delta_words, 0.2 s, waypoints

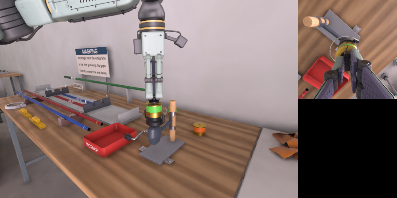R 10 105 432, 0 100 0, 1 0 -100, 10. Camera 309, -1 28 96, 100 3 0

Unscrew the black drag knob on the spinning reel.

R left 1 ccw 28 close 2
